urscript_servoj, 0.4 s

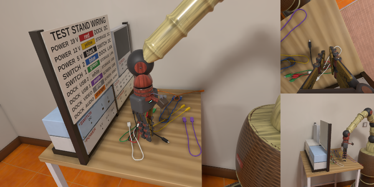R joints -7 10 29 91 0 49 43, 583 69 96, 0 0 -100, 59 81 0, 14. Torso joints 115. Base. Camera 515 573 549, 14 -87 -48, -99 -10 -10
servoj([-0.1190, 0.1740, 0.5115, 1.5946, 0.0080, 0.8599, 0.7482])
rq_move(228)
set_torso([0.115])
set_base([0.000, 0.000, 0.0000])

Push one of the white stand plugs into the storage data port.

servoj([-0.1657, 0.2391, 0.5047, 1.5325, 0.0078, 0.8614, 0.1637])
